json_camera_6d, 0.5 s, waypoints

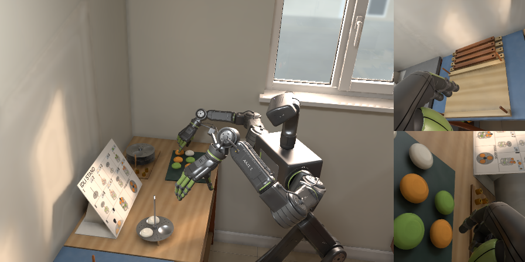R -77 99 2259, -32 75 58, -53 37 -77, 46, tips 14 5 124, 15 88 126, 7 44 74, -10 41 66, -22 39 59. L -7 201 1312, -3 89 45, 94 -12 30, 96, tips 15 12 123, 21 -106 124, 4 -106 125, -13 -107 122, -28 -104 102. Base. Camera 1194, 3 -89 -45
{"right": {"position": [-0.077, 0.099, 2.259], "rotation": [0.788, 0.549, -0.277, -0.526, 0.368, -0.767], "gripper": 0.046, "thumb": [0.014, 0.005, 0.124], "index": [0.015, 0.088, 0.126], "middle": [0.007, 0.044, 0.074], "ring": [-0.010, 0.041, 0.066], "little": [-0.022, 0.039, 0.059]}, "left": {"position": [-0.007, 0.201, 1.312], "rotation": [-0.327, -0.435, 0.839, 0.945, -0.124, 0.304], "gripper": 0.096, "thumb": [0.015, 0.012, 0.123], "index": [0.021, -0.106, 0.124], "middle": [0.004, -0.106, 0.125], "ring": [-0.013, -0.107, 0.122], "little": [-0.028, -0.104, 0.102]}, "base": [0.000, 0.000, 0.000]}

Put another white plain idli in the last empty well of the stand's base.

{"right": {"position": [-0.041, 0.094, 2.310], "rotation": [0.801, 0.539, -0.259, -0.504, 0.374, -0.779], "gripper": 0.045, "thumb": [0.015, 0.005, 0.124], "index": [0.015, 0.089, 0.126], "middle": [0.007, 0.044, 0.074], "ring": [-0.010, 0.040, 0.065], "little": [-0.021, 0.039, 0.059]}, "left": {"position": [-0.008, 0.202, 1.312], "rotation": [-0.327, -0.435, 0.839, 0.944, -0.124, 0.304], "gripper": 0.096, "thumb": [0.015, 0.012, 0.123], "index": [0.021, -0.106, 0.124], "middle": [0.004, -0.106, 0.125], "ring": [-0.013, -0.107, 0.122], "little": [-0.028, -0.104, 0.102]}, "base": [0.000, 0.000, 0.001]}
